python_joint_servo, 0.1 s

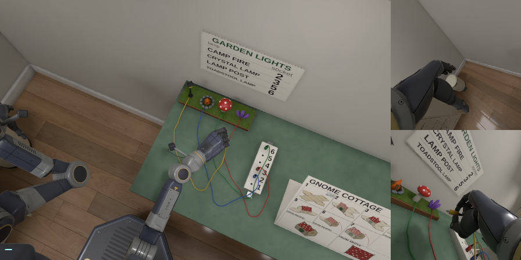R joints -30 22 31 78 -70 -28 50, 663 -247 119, 59 -39 -70, 70 -18 69, 1, tips 17 35 105, 18 57 107, 7 45 63, -10 43 56, -22 41 51. L joints -7 47 42 126 -44 -111 -14, 368 418 265, 6 1 -100, -54 -84 -4, 96, tips 15 12 123, 21 -106 124, 4 -106 125, -13 -107 122, -28 -104 102. Torso joints 624. Base. Camera 276 -305 1287, 30 14 -94, 42 -91 0
right.servo_j([-0.526, 0.377, 0.547, 1.354, -1.229, -0.492, 0.875])
right.gripper.move(0.001)
right.move_thumb(0.017, 0.035, 0.105)
right.move_index(0.018, 0.057, 0.107)
right.move_middle(0.007, 0.045, 0.063)
right.move_ring(-0.010, 0.043, 0.056)
right.move_little(-0.022, 0.041, 0.051)
left.servo_j([-0.125, 0.829, 0.742, 2.207, -0.776, -1.933, -0.248])
left.gripper.move(0.096)
left.move_thumb(0.015, 0.012, 0.123)
left.move_index(0.021, -0.106, 0.124)
left.move_middle(0.004, -0.106, 0.125)
left.move_ring(-0.013, -0.107, 0.122)
left.move_little(-0.028, -0.104, 0.102)
torso.move(0.624)
base.move(0.000, 0.000, 0.000)

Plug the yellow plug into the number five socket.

right.servo_j([-0.388, 0.376, 0.495, 1.343, -1.047, -0.361, 0.450])
right.gripper.move(0.000)
right.move_thumb(0.019, 0.044, 0.101)
right.move_index(0.021, 0.048, 0.103)
right.move_ring(-0.011, 0.042, 0.057)
right.move_little(-0.021, 0.041, 0.052)
